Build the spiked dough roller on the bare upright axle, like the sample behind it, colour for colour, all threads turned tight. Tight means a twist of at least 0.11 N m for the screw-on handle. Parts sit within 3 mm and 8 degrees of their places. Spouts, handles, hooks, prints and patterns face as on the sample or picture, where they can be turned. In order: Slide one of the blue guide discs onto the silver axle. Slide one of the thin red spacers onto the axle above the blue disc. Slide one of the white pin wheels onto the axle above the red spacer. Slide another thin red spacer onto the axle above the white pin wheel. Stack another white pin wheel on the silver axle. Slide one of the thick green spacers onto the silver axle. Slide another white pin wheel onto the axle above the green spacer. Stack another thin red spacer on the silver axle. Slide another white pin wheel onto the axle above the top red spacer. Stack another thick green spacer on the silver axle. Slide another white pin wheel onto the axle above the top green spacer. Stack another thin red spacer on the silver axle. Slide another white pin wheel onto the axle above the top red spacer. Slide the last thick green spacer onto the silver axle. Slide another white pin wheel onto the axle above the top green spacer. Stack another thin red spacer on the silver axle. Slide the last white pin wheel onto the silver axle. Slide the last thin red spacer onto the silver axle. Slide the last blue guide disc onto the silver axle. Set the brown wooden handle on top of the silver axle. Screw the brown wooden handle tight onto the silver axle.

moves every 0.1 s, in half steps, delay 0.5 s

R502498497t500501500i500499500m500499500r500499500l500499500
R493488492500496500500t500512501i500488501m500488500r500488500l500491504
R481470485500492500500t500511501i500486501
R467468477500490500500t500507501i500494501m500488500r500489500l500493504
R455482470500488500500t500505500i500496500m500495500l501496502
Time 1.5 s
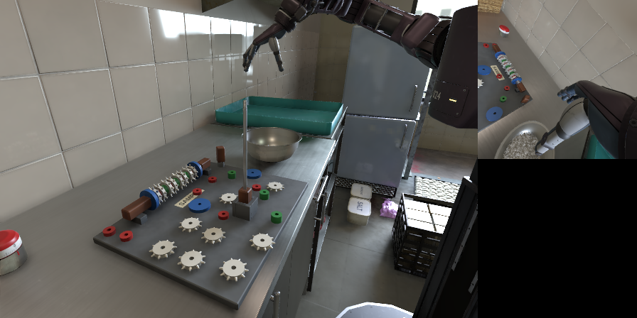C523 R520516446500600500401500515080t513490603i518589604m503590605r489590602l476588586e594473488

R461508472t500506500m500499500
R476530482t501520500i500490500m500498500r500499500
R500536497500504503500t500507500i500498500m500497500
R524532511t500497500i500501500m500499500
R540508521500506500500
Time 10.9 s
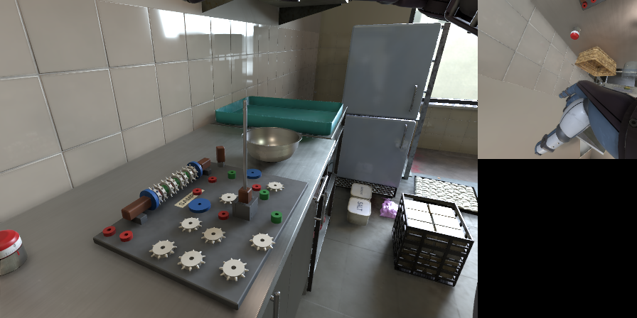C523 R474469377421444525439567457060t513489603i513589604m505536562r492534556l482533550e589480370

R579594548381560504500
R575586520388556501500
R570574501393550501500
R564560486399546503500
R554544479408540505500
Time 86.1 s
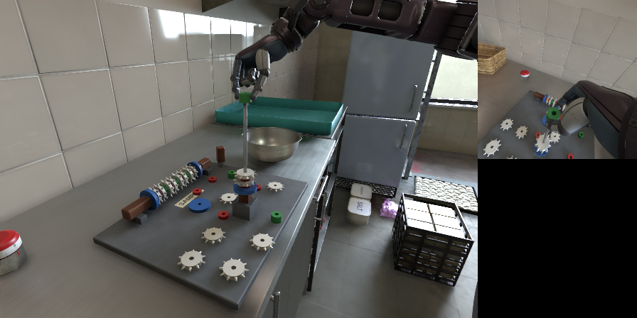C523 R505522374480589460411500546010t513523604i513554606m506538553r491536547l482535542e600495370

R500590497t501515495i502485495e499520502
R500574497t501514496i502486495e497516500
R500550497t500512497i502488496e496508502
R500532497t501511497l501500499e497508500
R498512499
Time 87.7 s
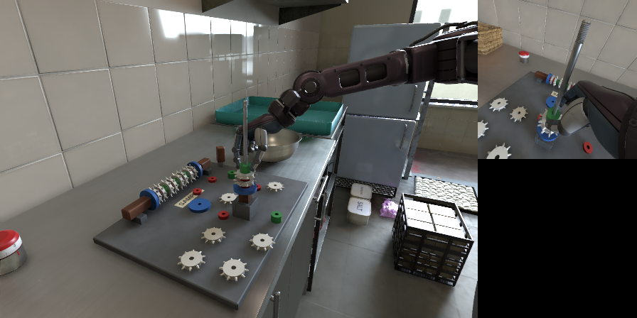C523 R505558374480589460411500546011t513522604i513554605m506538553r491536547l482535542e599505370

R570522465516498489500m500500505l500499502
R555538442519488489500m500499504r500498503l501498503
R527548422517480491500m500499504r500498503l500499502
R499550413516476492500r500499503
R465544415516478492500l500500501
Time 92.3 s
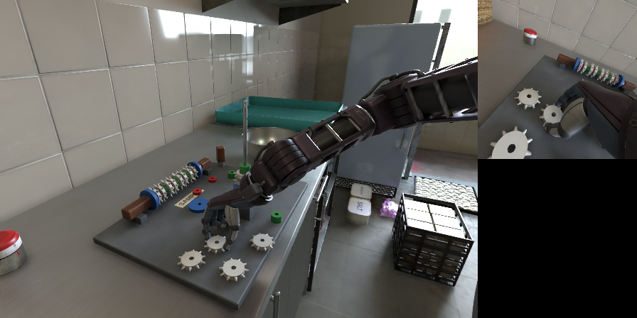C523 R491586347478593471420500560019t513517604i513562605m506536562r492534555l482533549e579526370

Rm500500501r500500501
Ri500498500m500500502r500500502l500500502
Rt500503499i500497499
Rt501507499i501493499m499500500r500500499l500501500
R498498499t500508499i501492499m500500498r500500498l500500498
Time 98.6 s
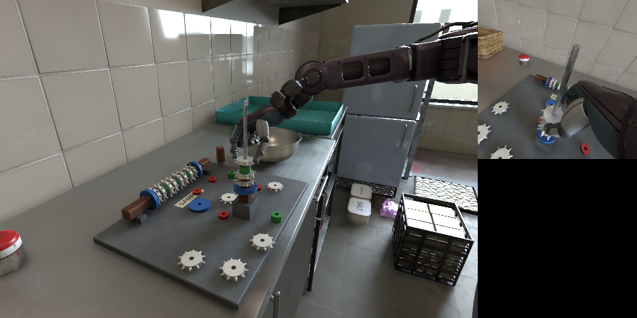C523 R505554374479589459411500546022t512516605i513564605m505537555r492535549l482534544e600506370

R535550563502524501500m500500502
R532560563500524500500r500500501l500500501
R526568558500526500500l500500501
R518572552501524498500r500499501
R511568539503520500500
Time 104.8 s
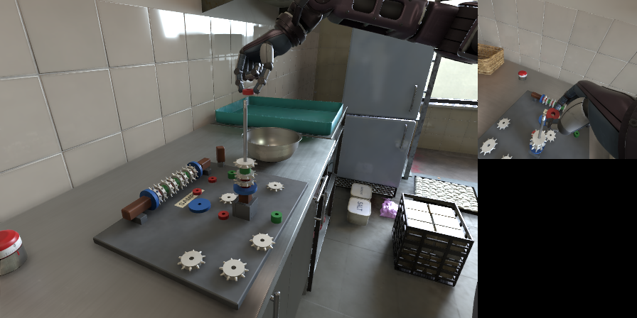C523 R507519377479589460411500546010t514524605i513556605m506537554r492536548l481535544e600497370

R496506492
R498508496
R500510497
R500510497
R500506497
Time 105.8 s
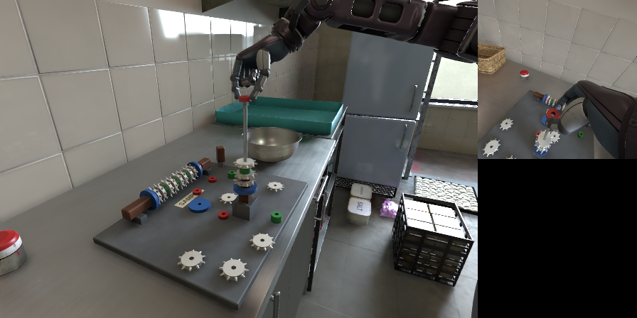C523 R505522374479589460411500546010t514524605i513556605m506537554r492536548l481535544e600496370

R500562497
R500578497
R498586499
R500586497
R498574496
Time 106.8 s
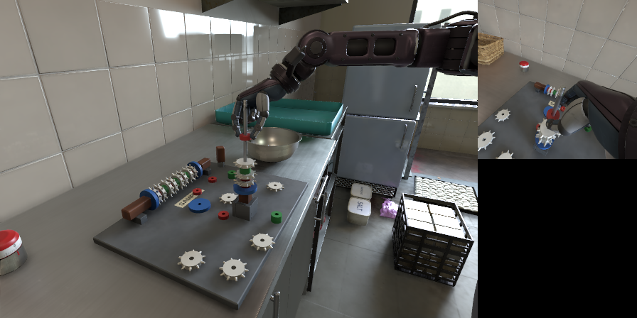C523 R505543374479589460411500546010t512523604i513555605m506537554r492535548l482534544e601503370

hold
hold
R500496497t500504499i500497499
R500494497t499500500i500499500
R498490499t500498500i500502500
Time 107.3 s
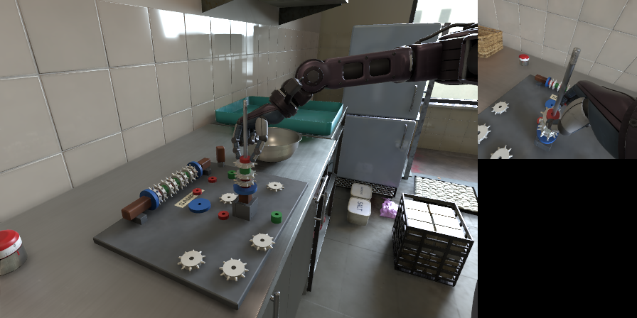C523 R505553374479589460411500546010t513523605i513555605m506537554r492535548l482534544e601506370

R502486501t500496500i500504500
R517484513500502500500t500488500i500511500m500500502r500500502l500500501e516488495
R537486524500506500500i500511500m500499505r500498503l500498502
R557498521500510500500i500507500m500500505r500499505l500499504
R569514508500512500500m500500505
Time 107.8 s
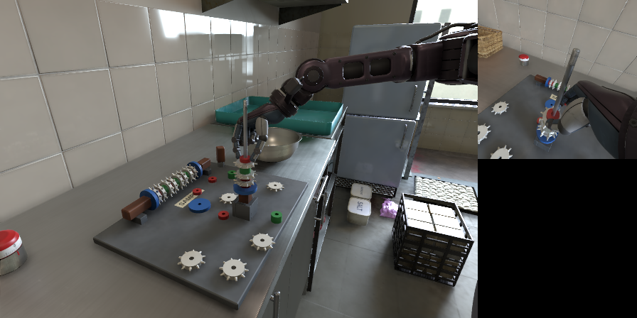C523 R505553374479589460411500546011t513523605i512556605m506537555r492535548l482534544e601506370

R568530487500512500500r500500503l500500503
R557544463500510500500
R536552434m499500501r500500502
R517556417500498500500l501500501
R494552407500494500500m500500501
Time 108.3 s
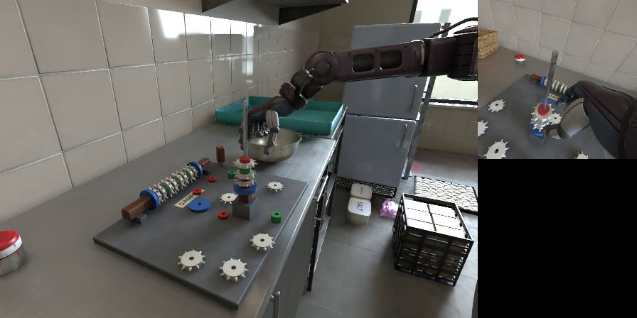C523 R512551378478589461413500549028t512511605i512567605m506536559r492534551l482533546e607504368

R472548405498490499500
R449540412498492499500
R430534423500494500500
R415526434500498500500e408538537
R406520448500502500500e394538532
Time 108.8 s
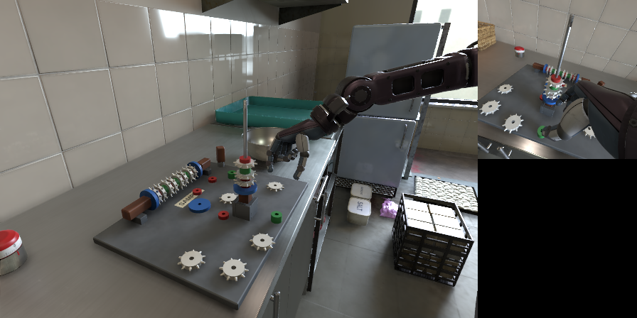C523 R525562367475589463416499555029t512510605i512567605m505537562r492534555l482533549e619505361

R399518460500506500500
R400518466500508500500
R408518472502508501500
R423518481502508501500
R447520487
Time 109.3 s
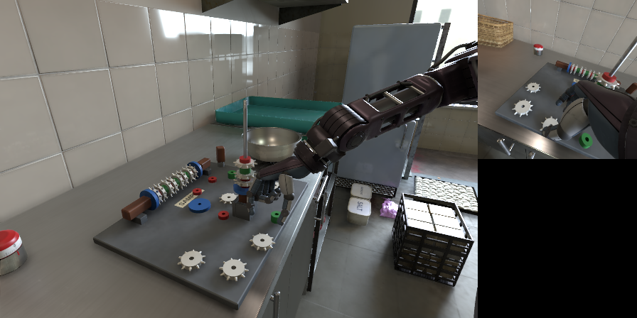C523 R511572346478589460413500550029t512510605i512567605m505537562r492534555l482533550e604513368

R468518493
R485512496
hold
hold
hold
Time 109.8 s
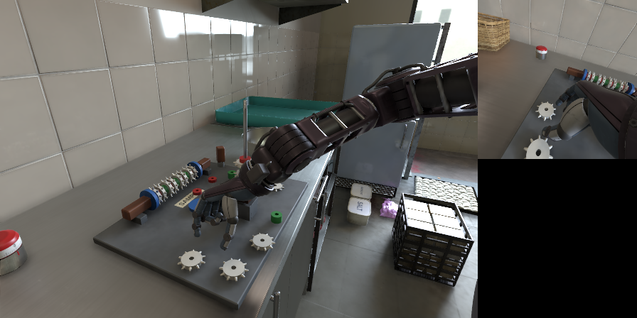C523 R487577338475589462416500555029t512510605i512567605m506537562r492534555l482533550e577524371

hold
R494510498500502500500
R490520497
R487526497
R487526497
R492520497
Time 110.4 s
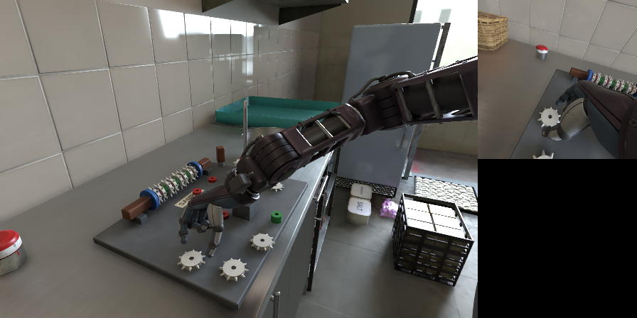C523 R483580338475589462417500555029t513510605i512567605m506537562r492534555l482533550e573526370

R497514498
R498506499
hold
Rt500501499
hold
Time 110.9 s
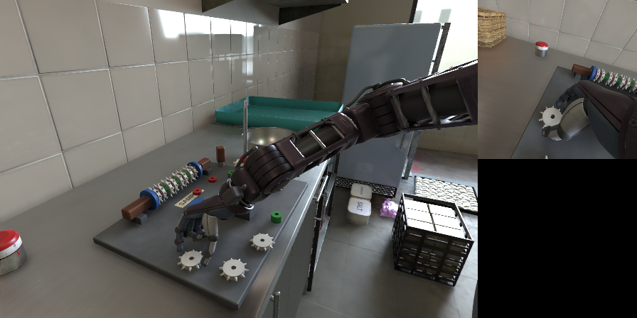C523 R480585338475589462417500556029t513510605i512567605m506537562r492534555l482533550e571529369

R500500497t500505499i500495500
Rt500505500
Ri500495500
Rt500504500i500495500
Rt500504500
hold
Ri501497500
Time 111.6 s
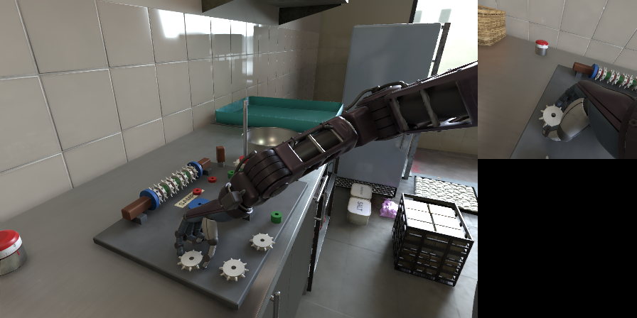C523 R480586338475589462417500556026t513512604i512565605m506537562r492534555l482533550e570531368

Rt500508499i501491498m500500498r500500498l500500499
Rt501514497i502485496m500500497l500500498
Rr500500497
R501498498t501516497i502486497m500500497l501500498
R500484500m500500497r500500498l501500498
R502466501r500500498e501472511
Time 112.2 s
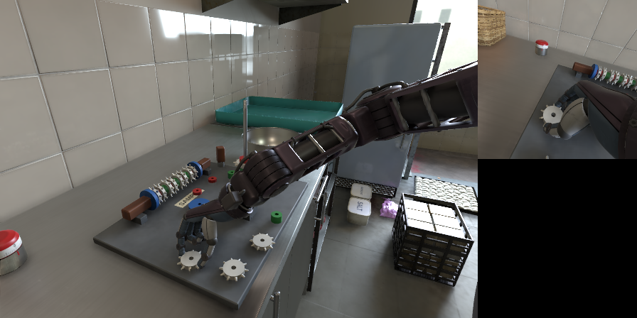C523 R480586338474589462417500556020t513516604i513561605m506537562r492534555l482533550e570531368

R505444509500498500500m500500497r500500498l500500498
R511426516
R511410521500496500500t501514497i501485496m500500497r500500498l500500498
R513400525
R514398528500496500500
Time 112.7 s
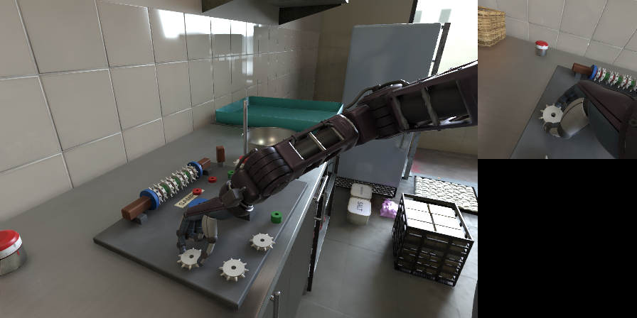C523 R480584338474589462417500556018t513517604i513560605m506537558r492534552l483533547e571530369

R516400528500496500500m500501499r500501498l500501499e534430509
R517400531501494498500
R518402532501494498500
R521404534
R525404537500496500500
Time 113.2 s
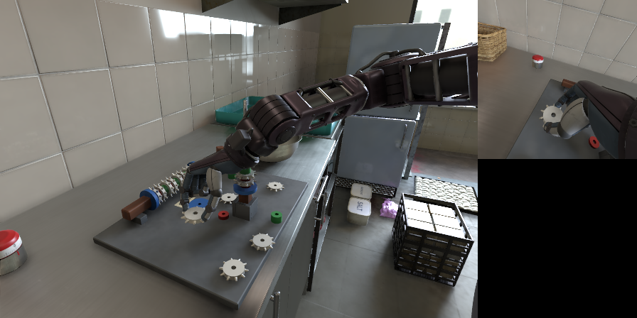C523 R483563343475589462416500554018t513517604i512560605m506537554r492534549l482533544e575516373

R529408540500494500500r499501499l500501499
R536414545500494500500
R541426552498496499500
R546440556498496499500
R546466556
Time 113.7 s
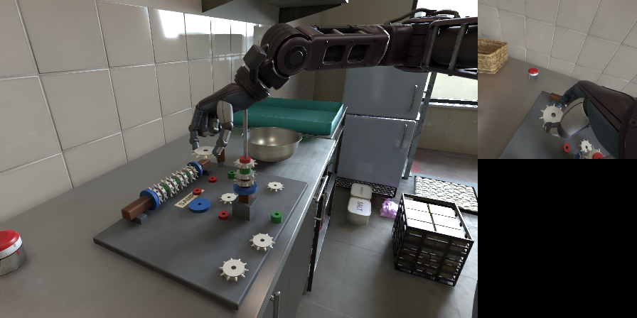C523 R488538353477589461414500551019t513517604i512560605m506538553r492535548l482534543e584501374

R544488551500498500500
R532506537
R520512523
R508510509
R502504501
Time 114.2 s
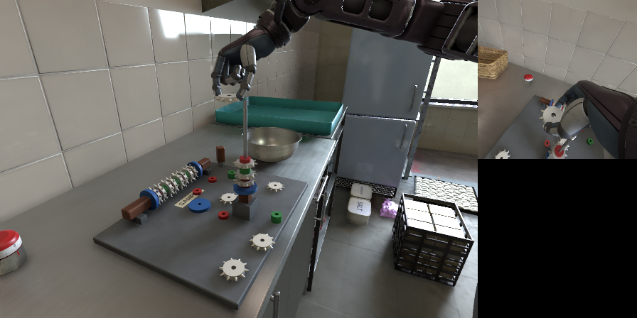C523 R499518366478589460412500547019t513517604i512560605m506538553r491535547l482535543e594495372

hold
hold
hold
R497502498
R497506498
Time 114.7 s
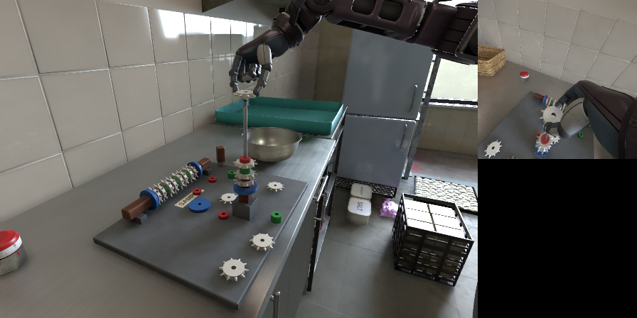C523 R505520374479589459412500547019t513517604i512560605m506538553r491535547l482535543e600497370

R497508498
R500508497
R500508497
R500508497
hold
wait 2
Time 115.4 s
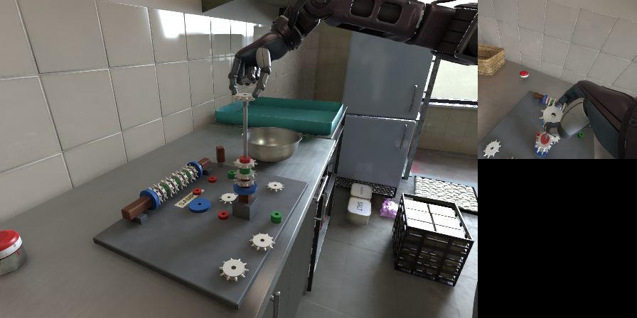C523 R505521374479589460412500547019t513517604i512560605m506538553r491535547l482535543e599497370

R500514497
R500534497502498501500
R500558497e511508496
R500574497t500514497r500501500e506516499
R500580497e507520498
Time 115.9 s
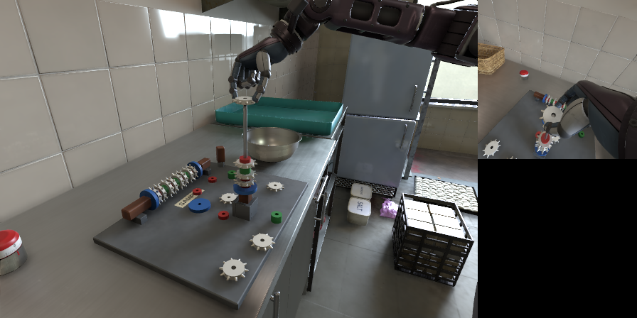C523 R505523374479589460412500547019t513517604i512560605m506538553r491535547l482535543e600498370

R500580497
R500570497
R500554497
R500538497
R498524499
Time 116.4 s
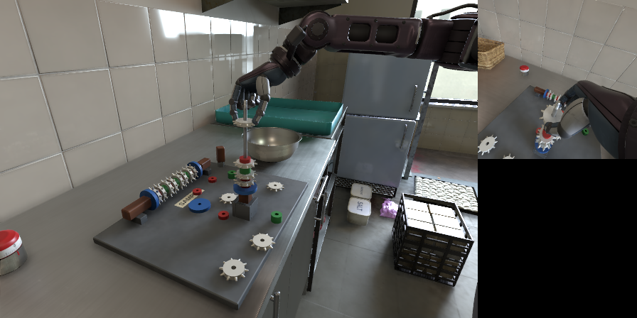C523 R505535374479589460411500546019t513517604i512560605m506538553r491536547l482535543e601500370

hold
R500502497
hold
hold
Rt500511498i502489498
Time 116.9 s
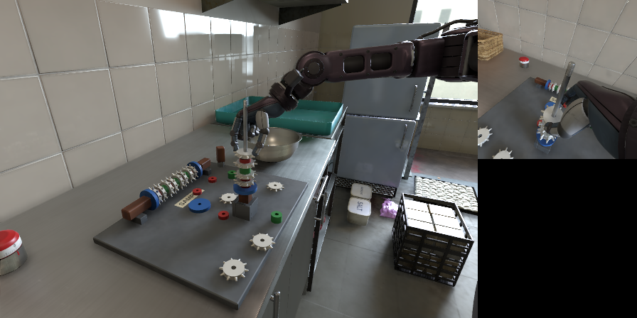C523 R505550374479589460411500546019t512517604i512560605m506538553r491536547l482535543e601505370

R497496498t500504499i501496499
R497492498t500499500i500501500
R500488497t500497500i499503500
R500484497t500495500i499505500
R502480501t500492500i500508500m500499504r500498502l500500502
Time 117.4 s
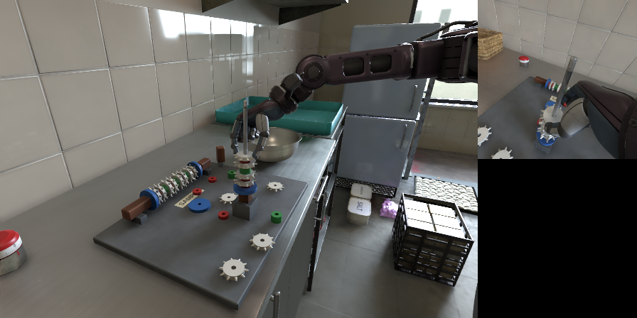C523 R505551374479589460411500546019t512517604i512560605m506538553r491536547l482535543e601505370

R505484519500502500500t501495500m500499506r500497503l500499503
R511492541500506500500i501504500m500499506r500498505l501498505
R510508566500514500500m500500505l500499503
R506522581500520500500m500500504r500500503
R498536587500522500500l500500501
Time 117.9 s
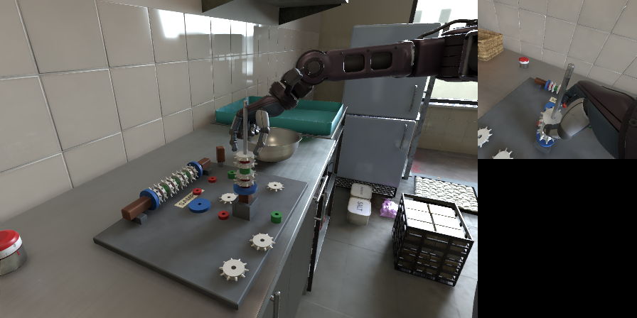C523 R505549374479589460411499546025t512513604i512564605m506538553r491536547l482535543e601505370

R491546587501524498500r500500502l500500501
R485556582501524498500
R482562575501524498500r500500502l500500501e455520509
R480568571500526500500l501500501e448524508
R480568565502526501500l501500501e448528505
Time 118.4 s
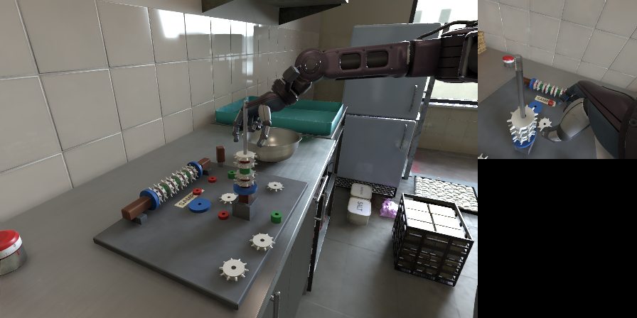C523 R507550389474589462417500555031t513509604i513569605m506536562r491533553l482533547e601505370

R481568551503522500500l501500501
R483562538503518500500l500500501
R487546523503512500500
R491532511
R494516501
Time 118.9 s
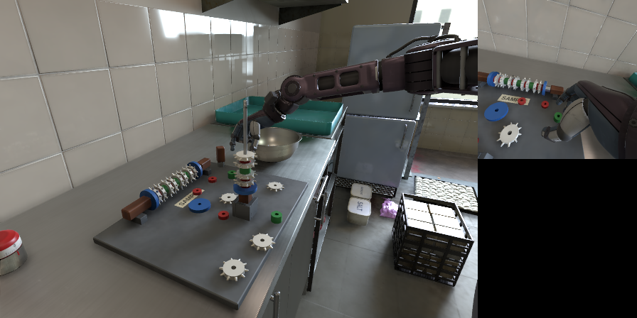C523 R503566410467589467430501572031t513509604i513569605m506536562r491533555l482533549e590511372

R500504497500502500500
hold
R500498497
R498500496t499505500i500495500
R494508498
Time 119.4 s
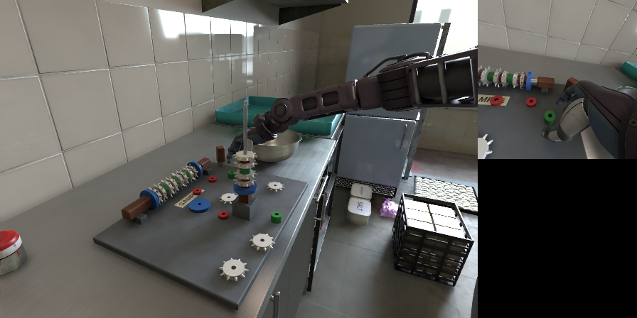C523 R499579418464589472438500579031t513509604i513569605m506536562r491533555l482533550e579518372

R490518500t500505500i500495500
R488524503t500504500i500495500
R489524501t500504500
R494520498t500502500
R498514496t501508499i501492499m500500498r500501499l500500499
Rt500502500i500497500m499500500r500501500l501500500
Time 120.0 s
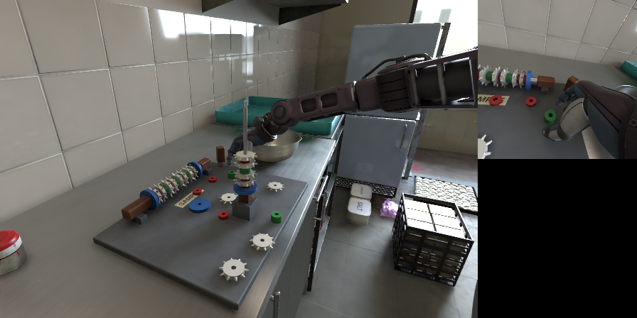C523 R499579418464589472439500579026t512512604i513566605m506536562r491533555l482533550e578519372

Rt501507499i501493499m500500499r500500499l501500499
Rt499498500i499504500m500500501r500500501l500500501
hold
Rt499496501i499505501
R500498497t500504501i500497501
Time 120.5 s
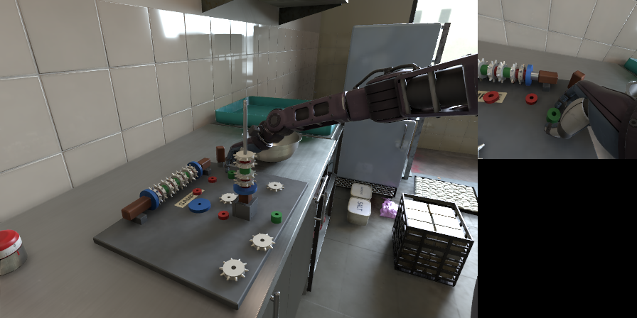C523 R497585419464589472439500579018t513518604i513560605m506536562r491534555l482533550e574523371

Rt500505500i500496500
Rt500507500i500494500
Rt500505499i500495499
Rt501510497i502489497m500500498r500500498l501500498
Rt502516495i503483495m500500497
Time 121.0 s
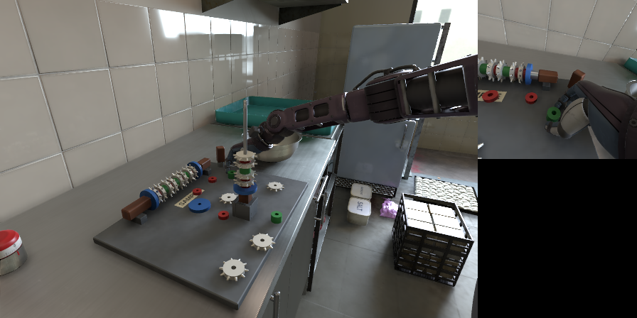C523 R497586419464589472439500579017t512519604i512561605m505536562r492534556l482533550e574524371

R501490496500498500500t502517494i503482494r500500497
R501474496t501517494m500500497l500500498
R503452490500494500500m500500497r500500498
R507430478500488500500r500500498l500500498
R511414466500484500500m500500497r500500498l501500498e543450510
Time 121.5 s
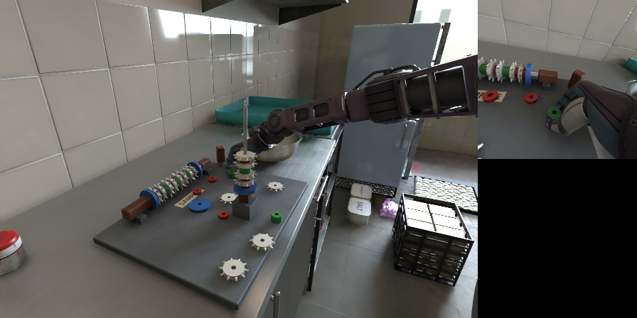C523 R497586419464589472439500579010t513524605i513556605m505536562r492534555l482533550e574524371

R513406457500480500500e549448505
R514404450500478500500t502517495m500500498r500500498l500501498e546454503
R514404445500476500500e548462497
R516404444500478500500m500501498r500500498l500500498e544464496
R515404441500480500500e538462497
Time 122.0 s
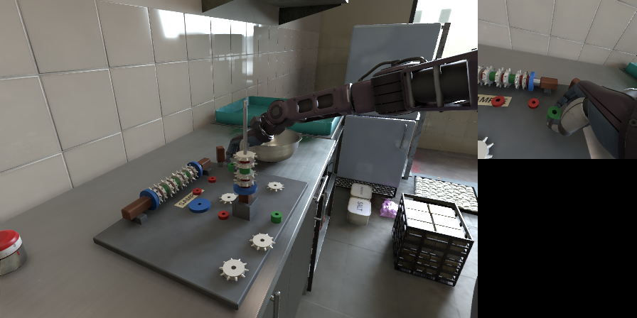C523 R497577417465589471435500576008t513525604i513555605m506536557r492534552l482533547e578519372

R517406439498480499500r500501498l500501499
R516408437498482499500
R515410435499484502500
R515410435499486502500
R513420437498488499500
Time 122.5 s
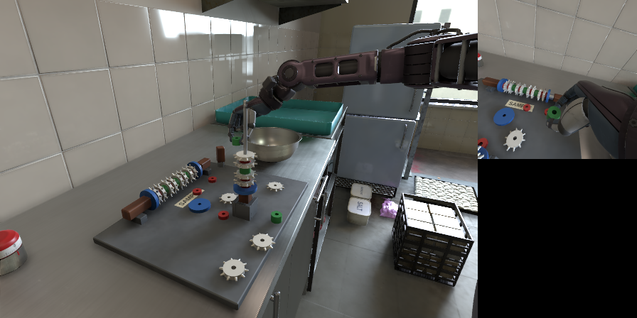C523 R501553405471589466423499563009t513525604i513555605m506537554r492534549l482534544e590507373

R510432442498490499500r500501499
R505450448498492499500
R502468458500494500500
R501484473
R500494487
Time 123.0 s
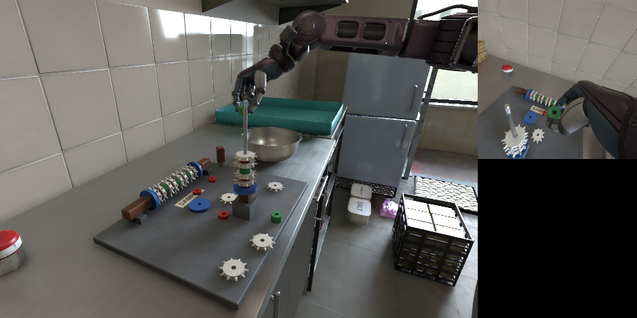C523 R506530390476589462414499552009t513525604i513555605m506537553r492535547l482535543e598500371

hold
hold
R498500496
R497500490
R495500486
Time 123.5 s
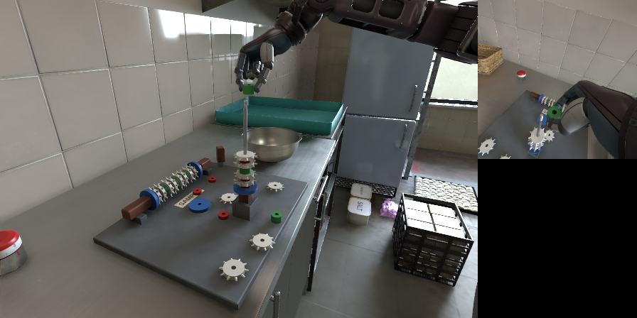C523 R507519378479589460411500546009t513525604i513555605m506537553r492536547l482535543e600497370

R495500486
R495500486
R494502488
R494502488
R494502485
R497504488
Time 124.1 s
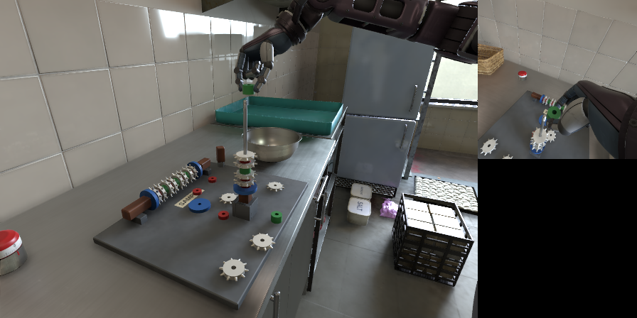C523 R507519377479589460411500546009t513525604i513555605m506537553r492536547l482535543e600497370

R498508493
R500510497
R500510497
R500508497
hold
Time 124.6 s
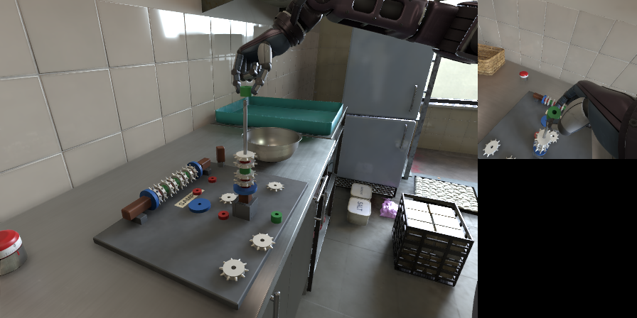C523 R506519374479589460411500546009t513525604i513555605m506537553r492536547l482535543e600497370

hold
hold
R500516497
R500534497
R500556497e507510498
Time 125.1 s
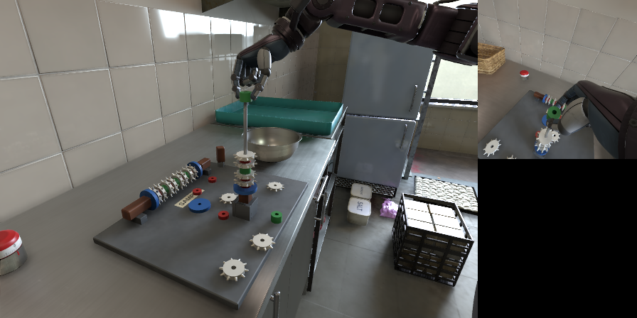C523 R506522374479589460411500546009t513525604i513555605m506537553r492536547l482535543e600497370

R498568499
R498574499
R500574497
R500562497t503517494
R500550497
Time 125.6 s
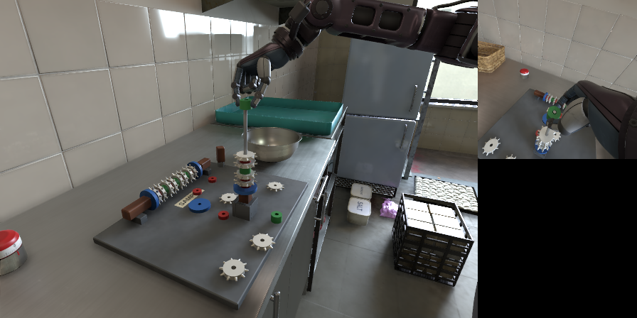C523 R506526374479589460411500546009t513525604i513555605m506537553r492536547l482535543e601499370

R500534497
R500522497500500500500
R498510496
hold
R500500497
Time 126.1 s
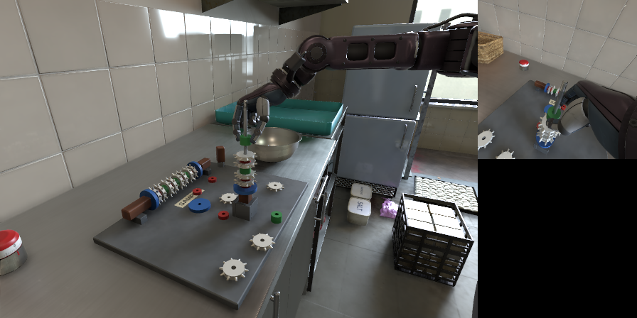C523 R505544374479589460411500546009t514525604i513555605m506537553r492536547l482535543e602503370

hold
Rt500513496i502487496
R500496497t500504499i501496499
R500494497t500499500i500501500
R500488497t500497500i500503500
